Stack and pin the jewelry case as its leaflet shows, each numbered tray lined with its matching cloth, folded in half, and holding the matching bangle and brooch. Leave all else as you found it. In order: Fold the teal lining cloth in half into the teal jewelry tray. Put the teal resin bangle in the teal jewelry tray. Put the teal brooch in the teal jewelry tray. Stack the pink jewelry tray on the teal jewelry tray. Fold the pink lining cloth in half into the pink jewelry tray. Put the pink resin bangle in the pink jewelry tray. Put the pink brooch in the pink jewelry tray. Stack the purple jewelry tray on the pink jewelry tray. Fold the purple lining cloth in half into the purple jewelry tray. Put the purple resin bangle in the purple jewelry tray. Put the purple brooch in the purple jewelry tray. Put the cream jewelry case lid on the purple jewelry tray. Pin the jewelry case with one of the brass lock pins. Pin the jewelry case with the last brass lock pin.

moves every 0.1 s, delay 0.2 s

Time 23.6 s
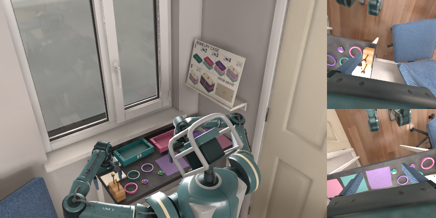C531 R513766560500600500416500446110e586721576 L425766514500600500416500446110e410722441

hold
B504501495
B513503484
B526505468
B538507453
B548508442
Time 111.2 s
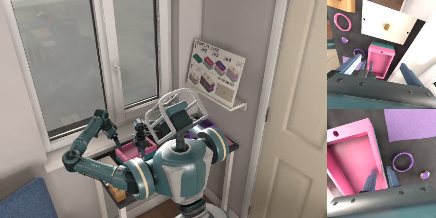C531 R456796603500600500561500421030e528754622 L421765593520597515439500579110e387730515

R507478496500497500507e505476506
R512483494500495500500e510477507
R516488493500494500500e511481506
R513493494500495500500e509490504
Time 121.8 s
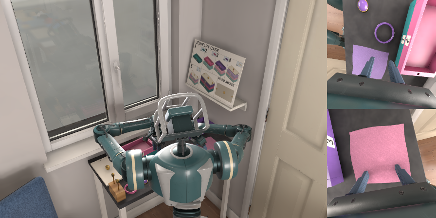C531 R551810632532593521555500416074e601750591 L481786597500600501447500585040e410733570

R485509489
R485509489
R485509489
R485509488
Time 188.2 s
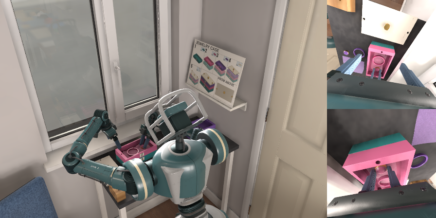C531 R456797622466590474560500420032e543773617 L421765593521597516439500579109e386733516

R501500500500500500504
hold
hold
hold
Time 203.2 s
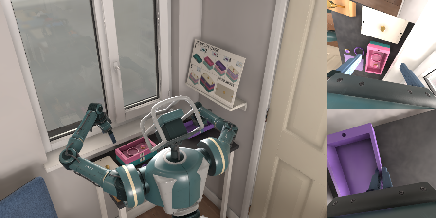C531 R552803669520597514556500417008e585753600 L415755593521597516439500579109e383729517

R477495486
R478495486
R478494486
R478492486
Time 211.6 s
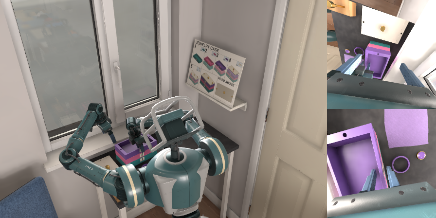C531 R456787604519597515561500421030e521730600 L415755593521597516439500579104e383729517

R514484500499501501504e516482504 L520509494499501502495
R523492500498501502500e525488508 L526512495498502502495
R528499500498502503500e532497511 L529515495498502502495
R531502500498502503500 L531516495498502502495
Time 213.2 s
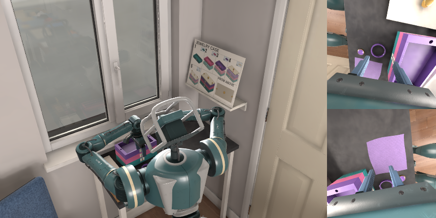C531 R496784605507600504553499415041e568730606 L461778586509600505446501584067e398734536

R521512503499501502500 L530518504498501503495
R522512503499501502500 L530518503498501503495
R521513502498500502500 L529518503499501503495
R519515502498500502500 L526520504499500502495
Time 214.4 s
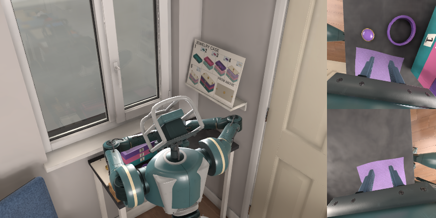C531 R516803607501600500553499415041e590739599 L490803591500600500447500585040e425745553

hold
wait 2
R499501501 L500502500e500498500
R499505501500501501500 L501505499e500499500
R500508501 L501507499
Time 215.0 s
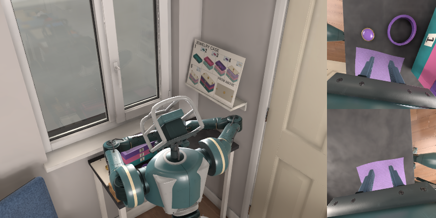C531 R516803607501600500553499415041e590739599 L490803591500600500447500585040e425745553

R501509502 L501508499
R500510502 L501509499
R500510502 L501509499501500499500
R500508502 L501508500
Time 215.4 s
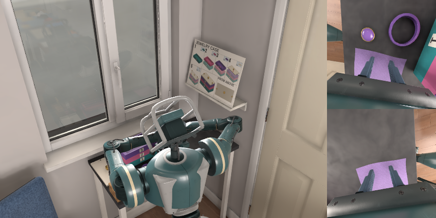C531 R516806608500600500552500415041e591740599 L490806590500600500447500585040e425746553

R500506501 L501505500
R500503500500500501500
L500501500
hold
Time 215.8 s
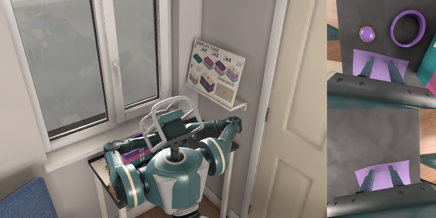C531 R516809608500600500552500415041e590741599 L490809590501600500447500585040e425748552

hold
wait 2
R500502501 L500501500
R500504501 L500503500
R499505500 L500504500
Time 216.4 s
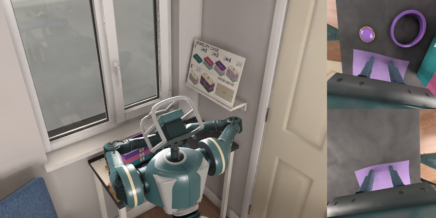C531 R516809608499600500552500415041e591742599 L490809590501600500447500585040e425748552

R499504499 L500504500
R500504500 L500505500
R500505500500500500497
L500504500
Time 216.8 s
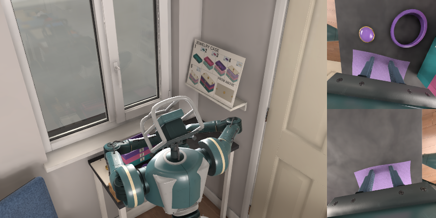C531 R516811608499600500552500415041e590742599 L490810590501600500447500585040e425748552

hold
hold
R500504500
hold
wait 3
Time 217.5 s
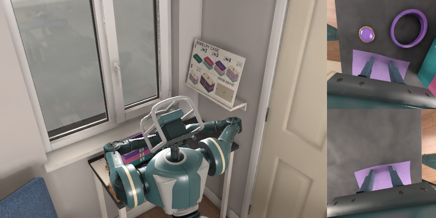C531 R516811608500600500552500415039e590742599 L490810590501600500447500585040e425748552

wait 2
R499503500
L500503500
hold
R500504500500500500494 L500503500500500500493
hold
L500504500
R500503500
R500503500500500501492 L500504500500500500492
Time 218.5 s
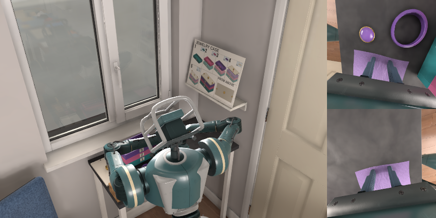C531 R516811608500600500552500415034e590742599 L491810590501600500447500585034e425748552

R500504501
R500504501
L499503500
R500504501500500500492 L499503500500500500492
R500503501 L499504501
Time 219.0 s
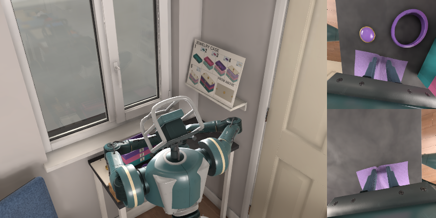C531 R516811608500600500552500415027e590742599 L491810590501600500448500585027e425748552

hold
R500504501
R500504501500500500492 L500503501500500501492
hold
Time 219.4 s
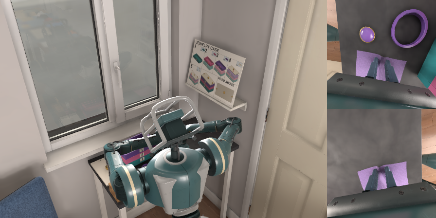C531 R516811608500600500552500415020e590742599 L491810590501600500448500585020e425748552

L499504500
hold
R500504500500500500493 L499504500500500500494
R500504500500500500493 L499504500500500500494
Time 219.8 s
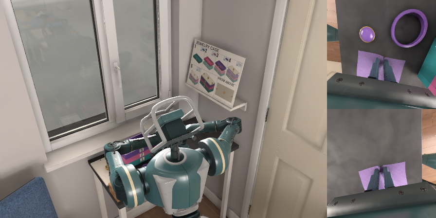C531 R516811608500600500552500415014e590742599 L491810590500600500448500585013e425748552

L499504501
hold
hold
hold
hold
L499503501
hold
hold
L499504501
hold
hold
hold
hold
hold
L499503501
hold
L499504501
hold
hold
hold
hold
L499503501
hold
L499504501
hold
hold
hold
hold
L499503501
hold
L499504501
hold
hold
hold
hold
hold
L499503501
hold
L499504501
hold
hold
hold
hold
hold
L499503501
hold
L499504501
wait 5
R500501501 L500501501
hold
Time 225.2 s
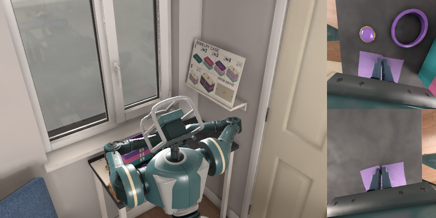C531 R516811608500600500552500415005e590742599 L491810590501600500448500585005e425748552

L500501500500500500495
R500501500500500500495
R500500500 L500500500
hold
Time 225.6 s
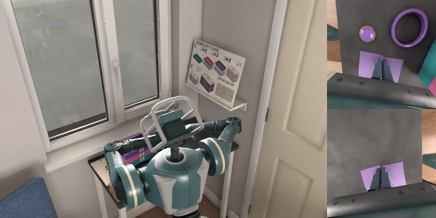C531 R516811608500600500552500415003e590742599 L491810590501600500448500585003e425748553

hold
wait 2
R500501500500500500510 L500500500500500500510
R500501500500500500505 L500500500500500500505
hold
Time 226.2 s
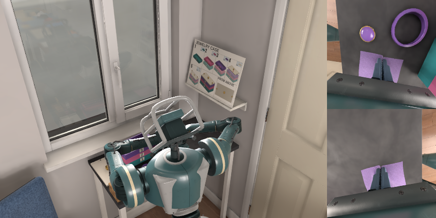C531 R516810608500600500552500415008e590742599 L491810590501600500448500585007e425748553

R500500500500500500494 L500501500500500500494
hold
R500500500500500500495 L500501500500500500495
hold
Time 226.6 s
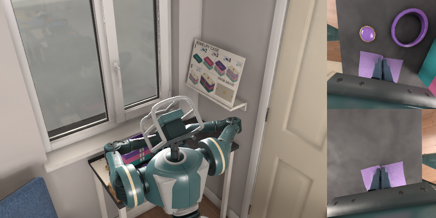C531 R516810608500600500552500415003e590742599 L491810590501600500448500585004e425748552

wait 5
R501502500 L499501500
R501501500 L498500500
R502495500 L498494500
R501488500 L499487500
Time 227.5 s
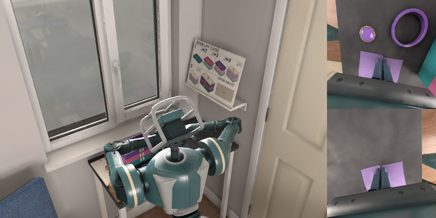C531 R516811608500600500552500415002e590742599 L491810590501600500448500585003e425748552

R501482500 L500483500
R500480501 L500482500499499501500
R500480501 L500481500
R500480500 L500481500
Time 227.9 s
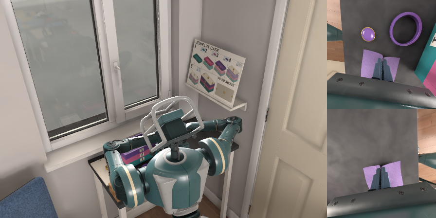C531 R516805608499600500552500415002e591740599 L490804590501600500448500585003e425745553

R500480499500499500500 L499481499
R498481499 L497482499
R493484498500499500500 L492484498500499500500
R489485497500498500500 L488485497500498500500
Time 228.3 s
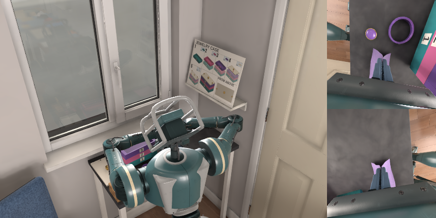C531 R516796608499600500553500415002e591737598 L490796590500600500447500585003e424741553

R487486496 L487486496500498500500
R486487496500498500500 L486487495500498501500
R486487496 L486487495499498501500
R486486496501498500500 L486486496499498500500
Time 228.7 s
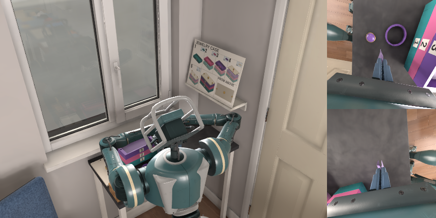C531 R511790606499600500554500416002e586735601 L485789589500600500445500584003e419738551

R487487496500498500500 L486486496500498500500
R486487496500498499500 L486487495500498500500e489490494
R485487497500498500500e483491505 L485488496500498500500
R485488498500498500500e485490504 L484489497
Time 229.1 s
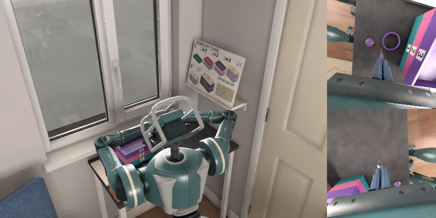C531 R505784605499600500557500418002e580732603 L479783587500600500443500582003e414735548

R484491499 L484491498500499500500
R482493500500499500500 L482492499
R481493500 L481492500
R482493501 L481493500
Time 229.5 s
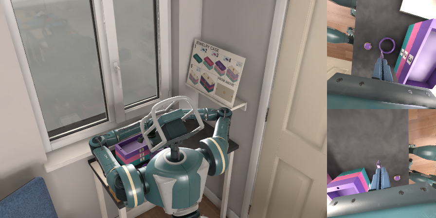C531 R499779604500600500559500419002e574730605 L473779586500600500441500581003e410733546

R482493501 L482494500499499500500
R481493501500499500500 L482494500
R481493501 L481493500500499501500
R481493501 L481493500
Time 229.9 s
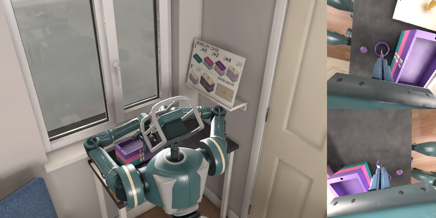C531 R491776604500600500559500419002e566728606 L465776586501600500440501580003e405732542

R482494500 L482493500
R482494500 L481494500
R482494501500499500500 L482494500500499500500
R484494501 L484494500
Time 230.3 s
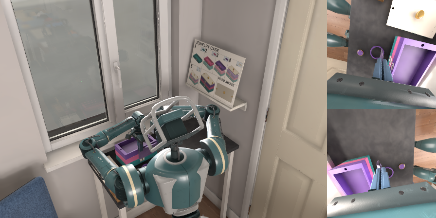C531 R481773604500600500560500420002e556726607 L456773586500600500440500580003e399731537

R490496501 L490496500
R496498500 L495498500
R499499500
hold
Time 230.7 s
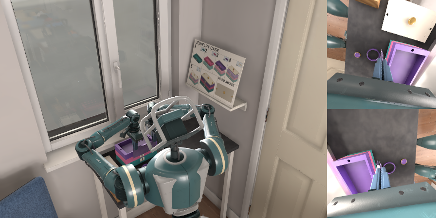C531 R476771604500600500560500420002e551725607 L451771586500600500439500579003e397730535

hold
hold
hold
hold
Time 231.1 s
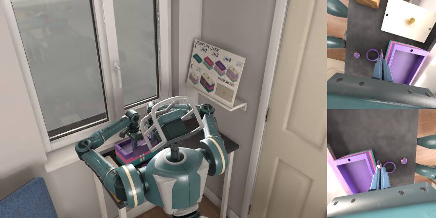C531 R475771604500600500560500420002e551725607 L450771586500600500439500579003e397730535

hold
R500501501
L499501501
R499501502
R498502503 L499502502
R497503504 L498503503
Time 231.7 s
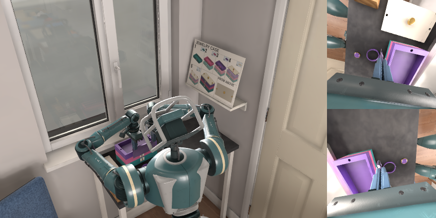C531 R475771605500600500560500420002e551725607 L450771586500600500439500579003e397731535

R497503504 L498503503
R497503504 L498503503
R497503504 L498503503
R497503504500499500500 L498503503
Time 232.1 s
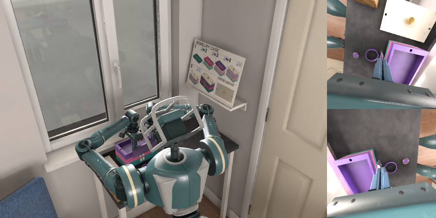C531 R474772606500600500560500420002e549725607 L450772587500600500439500579003e397731535

R497503504 L498503503
R497503504 L497503503
R497502503 L497503503
R497502503 L497503504
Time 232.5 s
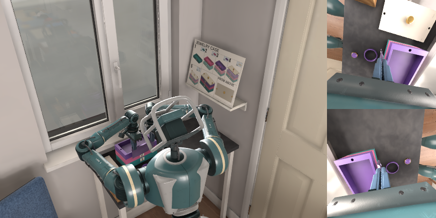C531 R473773608500600500561500421002e548726607 L449773589500600500439500579003e397732535

R497503504 L498502504
R497503505 L498502503
R497503504 L497503503
R497503504 L496503504
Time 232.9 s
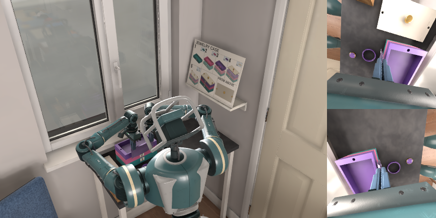C531 R472774609500600500561500421002e547727607 L448774590500600500439500579003e397732536

R497503504 L497503504
R497503504 L497503504
R497503504 L497503504
R497503504 L497503504
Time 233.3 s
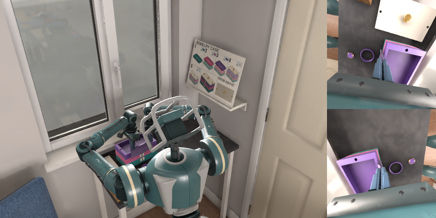C531 R470776611500600500561500421002e545727607 L446776592500600500439500579003e397733536

R497503504 L497503504
R497503504 L497503504
R497503504 L497502504
R497502504 L497502504
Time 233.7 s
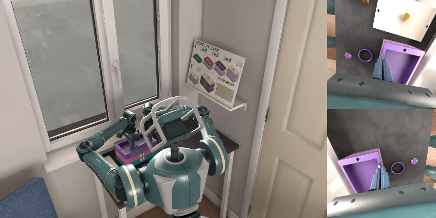C531 R469777613500600500561500421002e544728607 L445777593500600500439500579003e397734536

R496502504 L497502504
R496502504 L497502504
R497502504 L496502504
R497501505 L496502504
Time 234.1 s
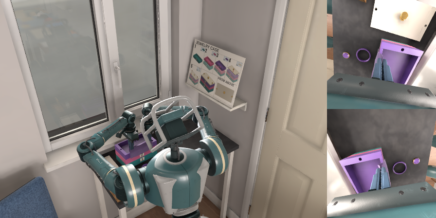C531 R468778615500600500561500421002e543729607 L444778595500600500439500579003e398734536

R497501505 L497502505
R497502504 L497502505
R497502504 L497501504
R496502504 L496501504
